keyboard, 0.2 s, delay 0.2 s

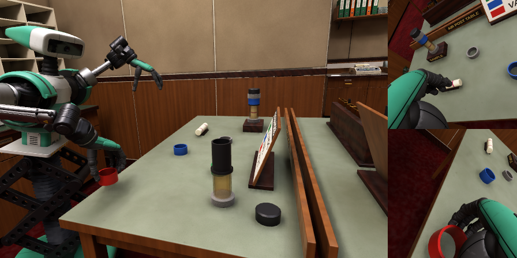R -292 315 669, 1 100 -2, 41 1 91, 52, tips 15 13 124, 21 79 125, 4 80 125, -13 74 122, -28 75 109. L -219 102 1091, 0 100 0, -100 0 -9, 96, tips 15 12 123, 21 -106 124, 4 -106 125, -13 -107 122, -28 -104 102. Base. Camera 1171, -2 27 96, 100 6 0

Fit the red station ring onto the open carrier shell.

R> d26 r37 w6 x14
